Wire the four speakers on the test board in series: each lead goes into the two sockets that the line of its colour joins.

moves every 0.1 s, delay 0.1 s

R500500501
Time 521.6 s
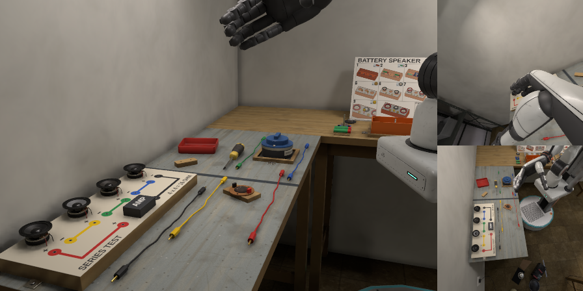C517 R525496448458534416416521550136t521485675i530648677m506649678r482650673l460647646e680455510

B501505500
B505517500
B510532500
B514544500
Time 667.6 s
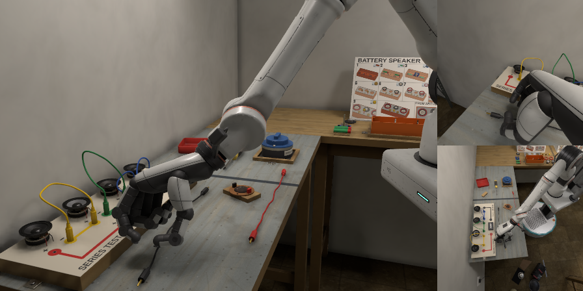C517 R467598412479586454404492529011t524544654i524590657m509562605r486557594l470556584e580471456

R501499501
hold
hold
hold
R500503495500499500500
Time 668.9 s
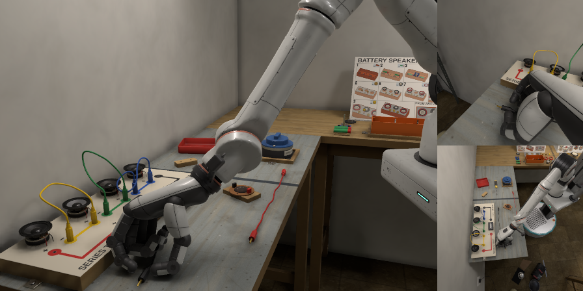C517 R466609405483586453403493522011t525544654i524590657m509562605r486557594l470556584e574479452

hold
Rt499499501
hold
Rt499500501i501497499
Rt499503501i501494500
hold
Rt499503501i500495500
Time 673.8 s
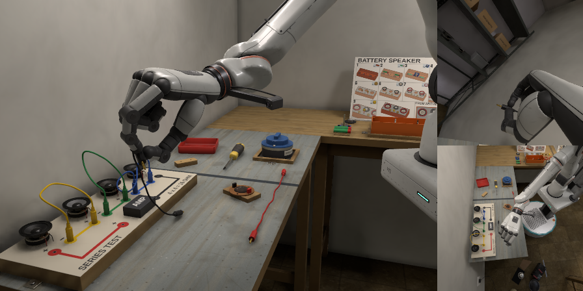C517 R468549401444574463455435439000t525550655i526577657m509564589r485561580l468559572e596459464

R505483499507488511500
R505482498507488512500
R506482498507488512500
R505483499507488511500
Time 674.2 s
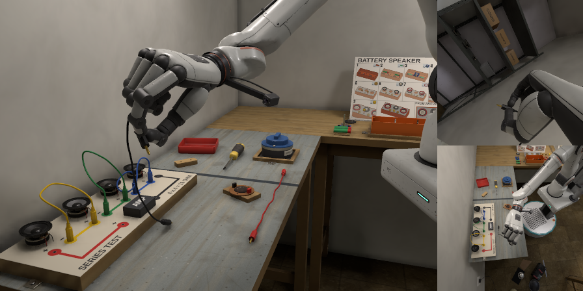C517 R470541400437567461479437425000t525550655i526577657m509564589r485561580l468559572e597458466

R505484499507488512500
R506484499507488512500
R508484499508488511500
R510484499508488511500
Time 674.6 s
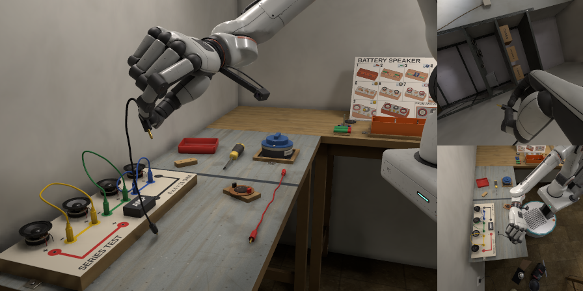C517 R472534399433560456504444417000t525550655i526577657m509564589r485561580l468559572e598458467

R512486498508487511500
R515487498508487510500
R518487497507487510500
R523489497507488508500
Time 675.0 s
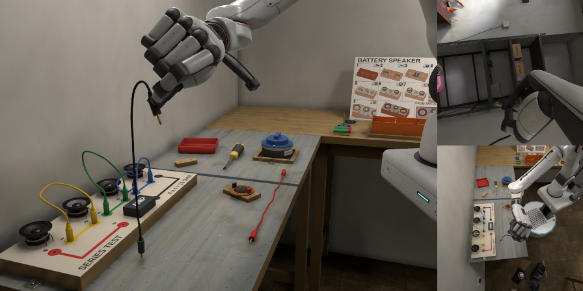C517 R477528397432554451529458414000t525550655i526577657m509564589r485561580l468559572e599457468

R525492497506489507500
R527495497505491505500
R527497497504492503500
R528498497504493502500
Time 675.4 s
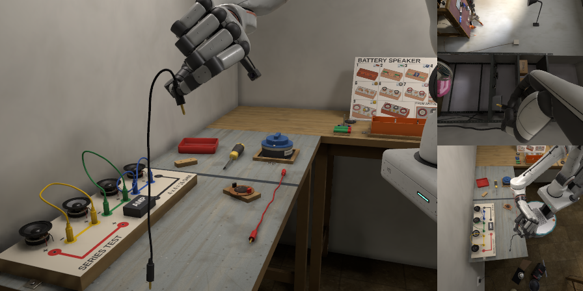C517 R487524396434551445547471417000t525550655i526577657m509564589r485561580l468559572e605455469

R528499497504493502500
R528498497504492503500
R528498498504492503500
R528499498504492502500
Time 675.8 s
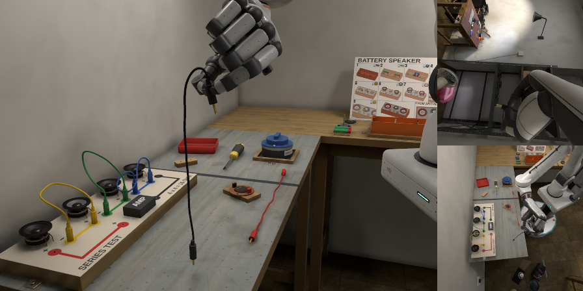C517 R500524394437551441557479421000t525550655i526577657m509564589r485561580l468559572e611452469

R528500498504492502500
R527507500504492501500
R523515504504493499500
R512525509503496496500
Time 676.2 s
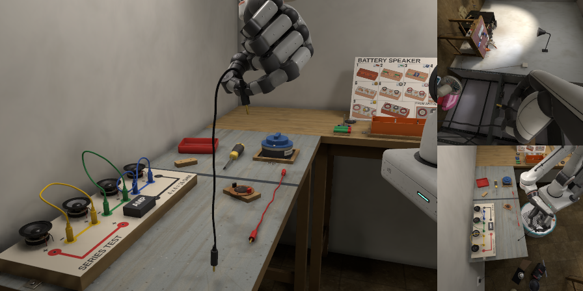C517 R512525394442553438566486427000t525550655i526577657m509564589r485561580l468559572e618450470

R501531513503498494500
R494534515502500494500t502509496i501493497m500500499
R492533516502501494500t501506497i500496498
R490532519502502494500t501505497
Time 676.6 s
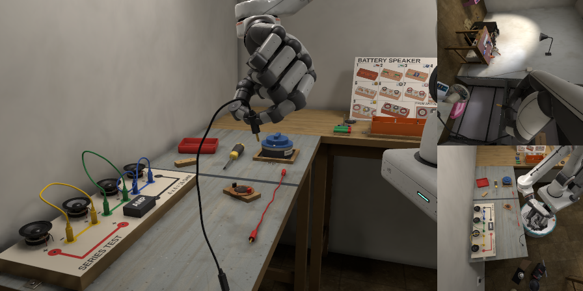C517 R514539398448559438568484428000t525550655i526577657m509564589r485561580l468559572e611452470

R486530523502502495500m500500501
R483528526501503496500
R480527528501504496500
R478526530502504497500
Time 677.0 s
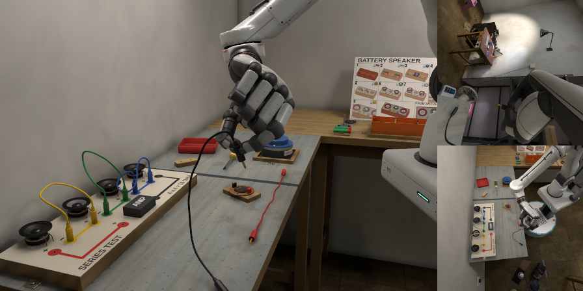C517 R507553408452564440565480426000t526550655i526577657m509564589r485561580l468559572e599457471

R476524532502504499500
R474522534501504500500t501507497i501495498
R473520535501505500500t501508497i501494497
R472519535502505501500t501507497i501495498
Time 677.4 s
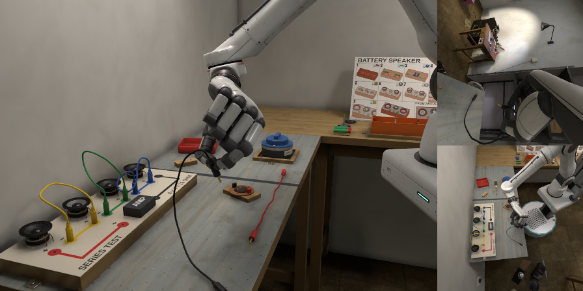C517 R496564422451566444560479423000t526550655i526577657m509564589r485561580l468559572e587464476

R471518536502504502500t501508497i501494497
R471518537502504502500t501508496i501493496
R471518538503504502500i501494497m500500499
R471518539503504503500i501493497
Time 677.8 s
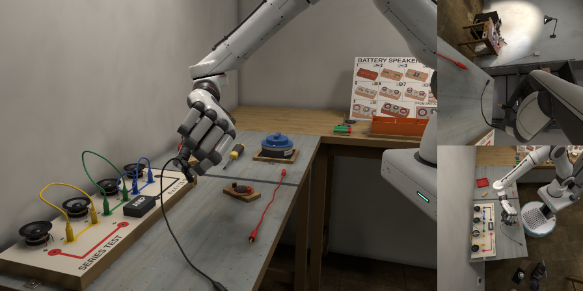C517 R482573437447567448556481419000t526550655i526577657m509564589r485561580l468559572e577473483

R471517539502504504500t501509495i501492496
R472515540503504505500t501510495i502491495
R474513539504504505500
R477511537503503504500
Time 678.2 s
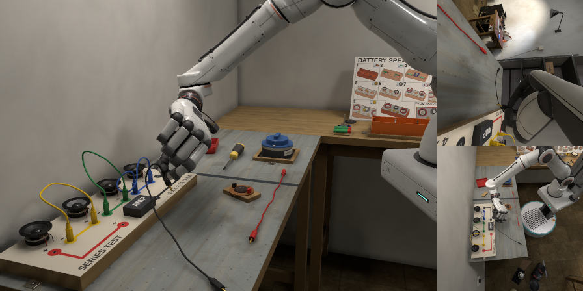C517 R469581455442566452553486416000t526550655i526577657m509564589r485561580l468559572e569484490

R481510532503503504500
R486511525
R491511515
R496507507501501501500t501509495i501493496
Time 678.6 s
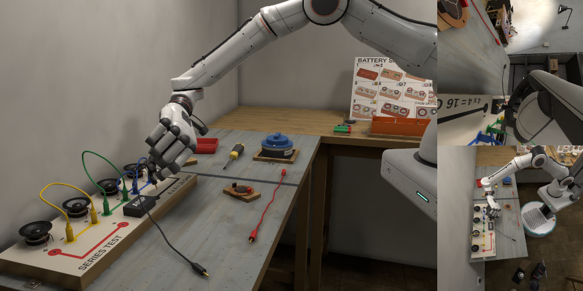C517 R460587469437564456551491414000t526550655i527577657m509564588r485561580l468559572e565493496

Rt501506497i500495498
Rt501505497i501496498
Ri501496498m500500501
hold
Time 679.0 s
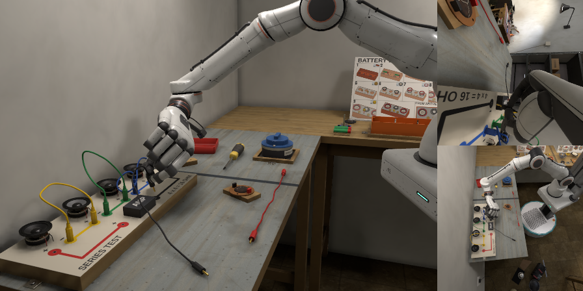C517 R458589471437564457551492414000t526550655i526577657m509564588r485561580l468559572e564495497

hold
R501499499
R501499498
hold
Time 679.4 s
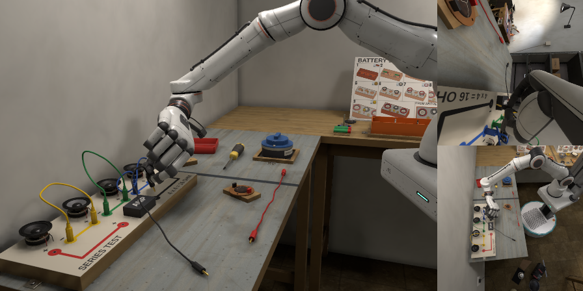C517 R458589471436564457550492414000t526550655i526577657m509564589r485561580l468559572e564494497

hold
hold
hold
R500506500
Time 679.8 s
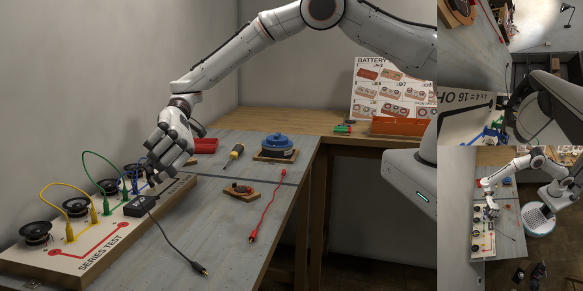C517 R458589470436564457550492414000t526550655i526577657m509564589r485561580l468559572e564494497

R499511499
R500510499
R501503500
R502501500
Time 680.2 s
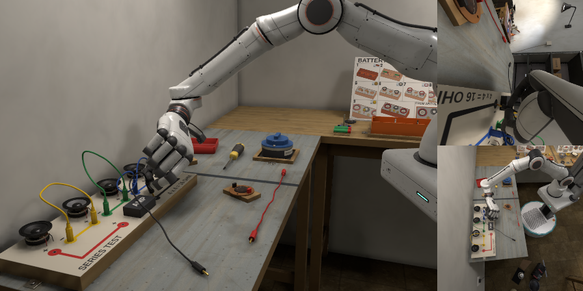C517 R458592470436564457550492414000t526550655i526577657m509564589r485561580l468559572e563497497

R502500500
R501500501
R501500502
R504501502
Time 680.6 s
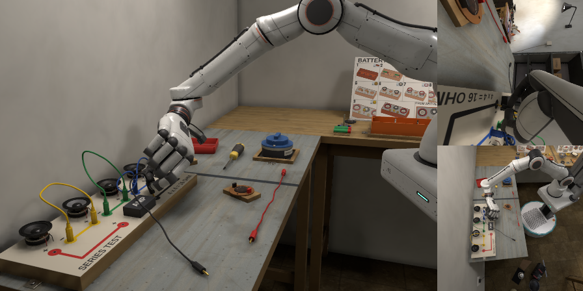C517 R458593471436564457550492414000t526550654i526577657m509564589r485561580l468559572e563497497

R506501501
R507501501
R507502501m500500501r500500501l501500501
Rt501505498
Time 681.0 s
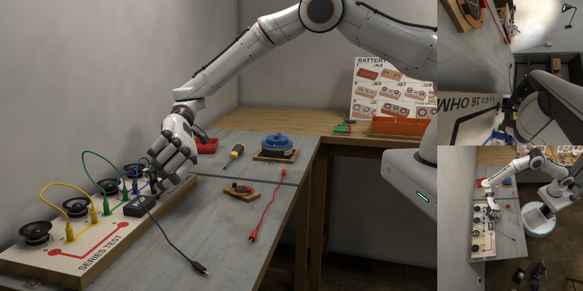C517 R460594471436564457550492414000t526550654i526577658m509564589r485561580l468559572e564496498

hold
hold
hold
Rt501509496i501492496m500500502r500499501l501500501
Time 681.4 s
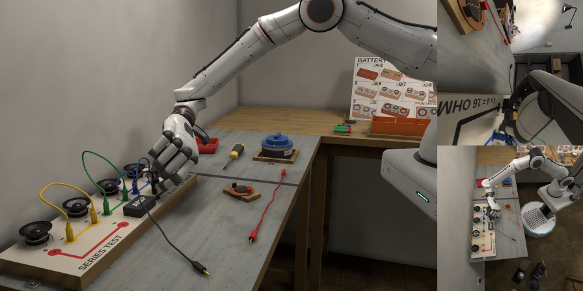C517 R461594472436564457550492414000t526550654i526577658m509564590r485561581l469559573e564495498

Rt502514494i502488493
Rt502516493i503486492m501500500r500500499l501500500
Ri503485492m500500499
R501501499m500500498r500501498l500500499
R501504500t502519490i502482489
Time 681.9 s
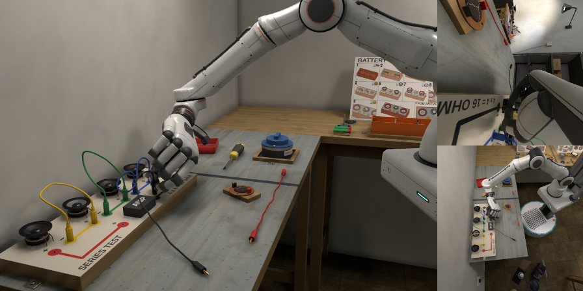C517 R461594471436564457550492414000t525551655i527577658m509564591r486561581l469559573e564495498

R501505500t503517491i503483490l500501499
R501506499t504520489i504480487
R501505499t504523487i504477485
R502506499t505526485i504475483
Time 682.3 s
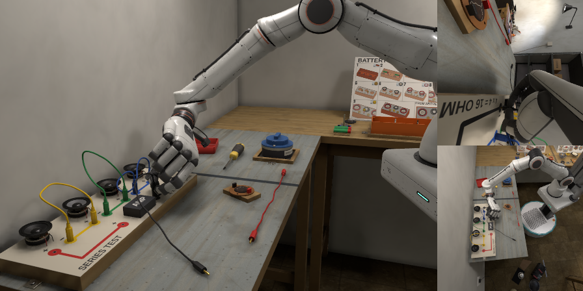C517 R461595471436564457550492414000t524551655i527577658m509564590r486561580l468560572e563496498

Rt506528483i506473480
Rt507531481i507470478
hold
hold
R501501499t503517492i503483490
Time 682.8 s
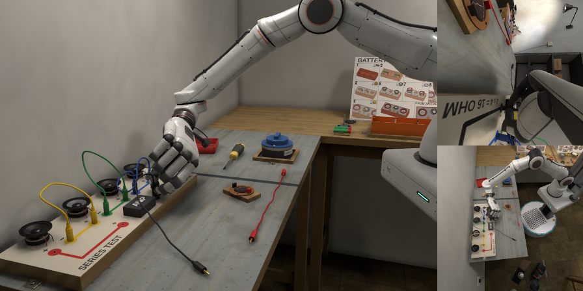C517 R461596472436564457550493414000t524551655i526577658m509563590r486561580l468560572e563496498

R501499500t499500500i500499500
R500499500t499499500i499501500
R499499500t499498500i496502500
R498498499t500497500i499503500
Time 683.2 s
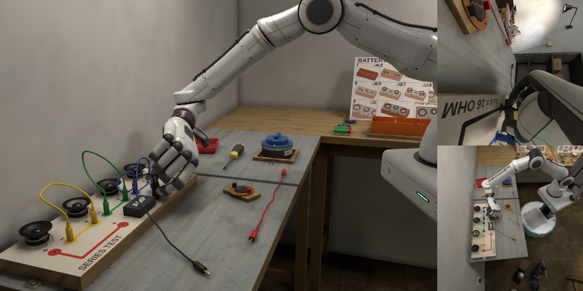C517 R461596471437564457550492414000t524551655i527577658m509563590r486561580l468560572e563497498

R497499499t500497500i499503500
Rt500495500i498507499m500499506r500497504l501497503
R500499500t501497500i499507498m500498510r500496505l500498504
Rt501500500i499504498m500498511r500498509l501497508
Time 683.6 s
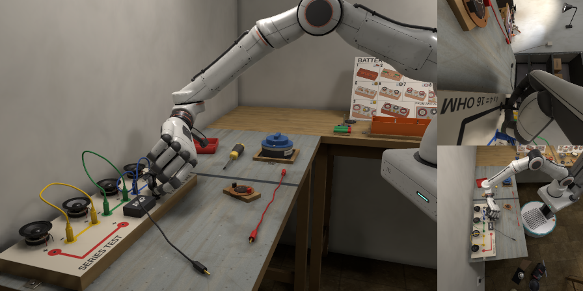C517 R459596471437564457550492414004t524547655i526582658m509563591r486560580l468559573e563497498

Rt500503500i500500499m500500507r500499506l501499505
Rt500506500i500496500m500501507r500500509l502498508
Rt500506500i501495500l501499505
Ri500495500r500500504
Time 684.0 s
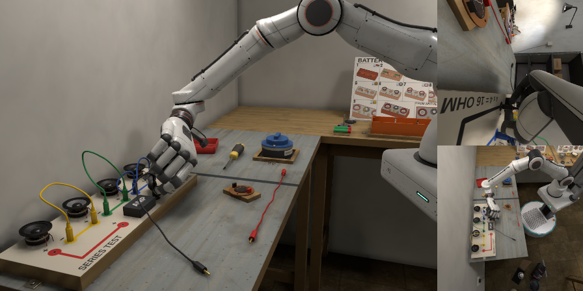C517 R459596471436564457550492414004t524548655i525586657m509562602r486557590l469556581e563497498

Rt500498500i501495500
Rt501503498i501495498
Rt502516492i503484491m500500496r500500496l501501497
Rt504527485i505476484l501501496
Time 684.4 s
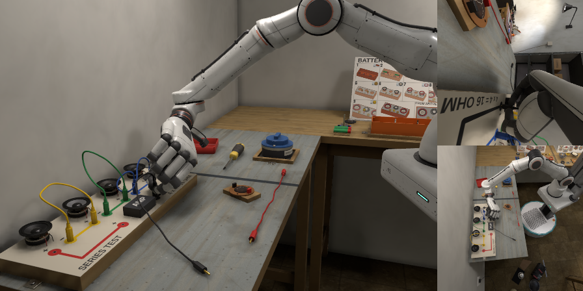C517 R459596471436564457550492414000t524550655i526581657m509562605r486557594l470555584e563497498

Rt504530482i506473481m500500495r500500496
Ri506473482m500500495r500500496l501501496
Rr500500496
Rm500500496r500501496l501501497
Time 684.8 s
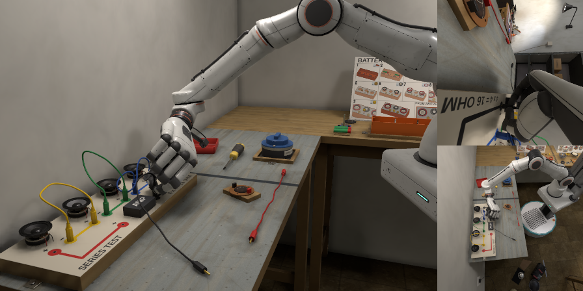C517 R459596471436564457550492414000t524553654i526579656m509562600r486557589l470556580e563497498

R501499500m500500496r500501496l500501497
R501500500
R501502499m500500496r500501496l500501497
R502504499m500500496r500501496l500501497
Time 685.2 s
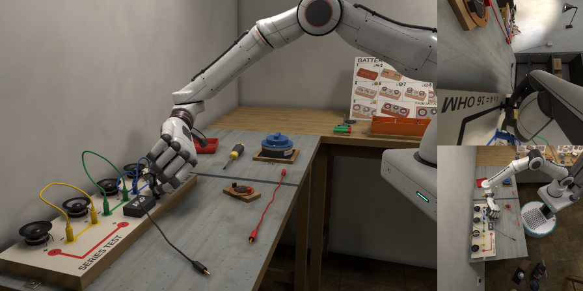C517 R459596471436564457550492414000t524553654i526579656m509562595r486558584l470558576e563497498

R502506498
R502508498m500501497r499502498l500501498
R502509498
R501509498
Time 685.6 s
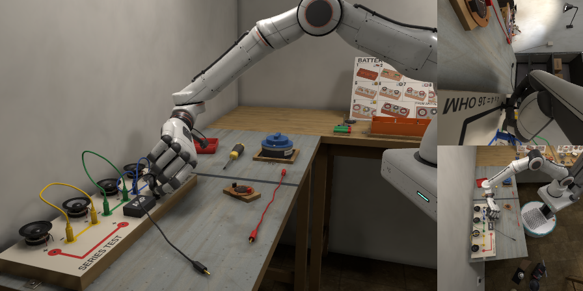C517 R459597471436564457550493414000t523553654i526579656m510563590r486559580l469559573e563498498

R502509498
R502510498
R502510498
hold
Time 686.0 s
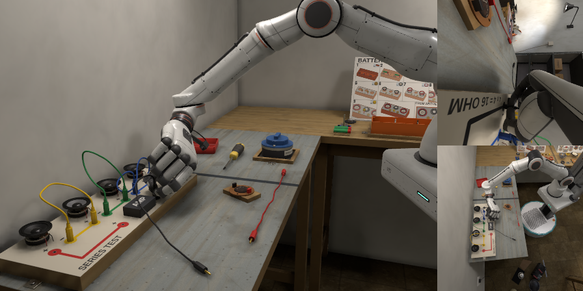C517 R459598471436564457550493414000t522553653i526579655m510563589r486560580l469559572e562499498

hold
R502506498
R501503499
R501500500
R501499500
R501498500
hold
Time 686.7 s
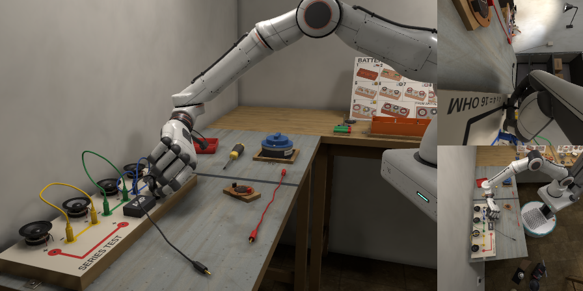C517 R459597471437564457550492414000t522553654i526579655m510563589r486560580l469559572e562499498

R501498500
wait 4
R501497501
hold
hold
R501498501t504522488i504479488r500501499
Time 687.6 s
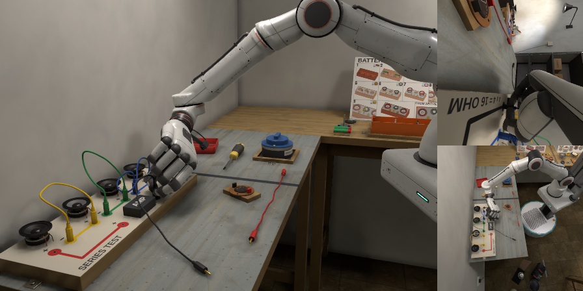C517 R459597471436564457550492414000t523553654i526579656m510563589r486560580l469559572e562498498

R501499500t501508496i501492496
Rt500499500i499500500r500499500
R501498501t500499500i500501500r500499500
R505493503t500498500i500501500
R509487505500501499500t500498499i500501499
R511481506500504496500t500494500i499505499m500499502r500500502l500499502
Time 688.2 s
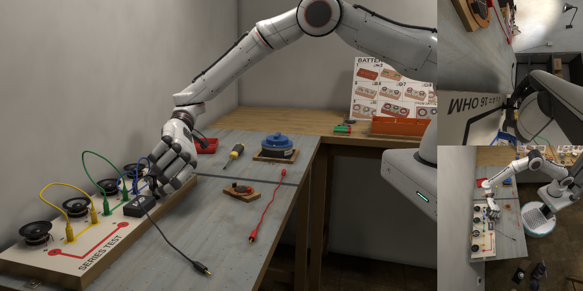C517 R460596472436564457550492414000t523551654i526582657m510563589r486560580l469559572e563497499

R511477505499506493500t501493501i499508500m500499508r500499505
R510473504499509491500m500499508l501497507
R509471503498512488500m499500509r500498509l501498505
R509473499498512487500t501499500m499500508l501498508
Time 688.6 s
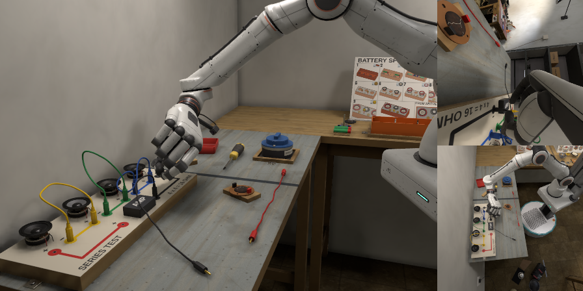C517 R464587475438569463541488410010t523545655i525589656m510562596r486559584l469558575e569487498

R508477495497512487500m499500507r500499506
R507483488497511486500m500500503l501499505
R507488482496510486500m500500502r500500503
R507495476496509485500
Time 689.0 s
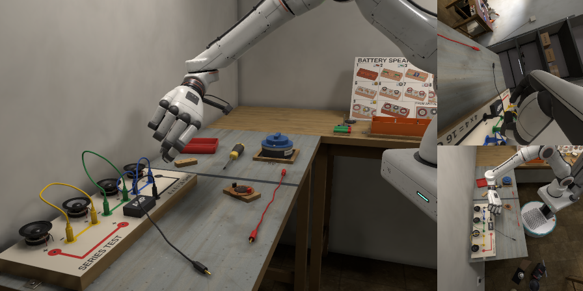C517 R468578473448580471519478404011t524543655i525590656m509562604r486557592l470555583e575478494

R506500473496509485500
R506502470496509485500m500500501
R507502470496509485500
R507503470496508485500
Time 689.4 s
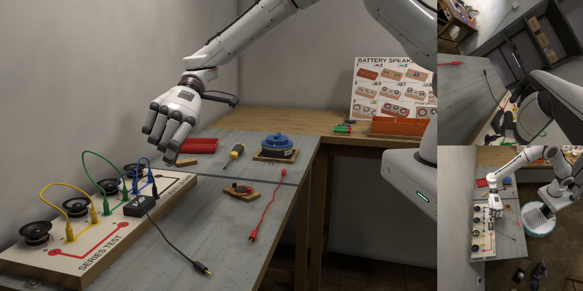C517 R472578462464589472499470405011t524543655i525590656m509561605r486557594l470555585e576476489

R506504470496509485500
R506504470497509486500
R506504469497509486500
R506505471497509486500
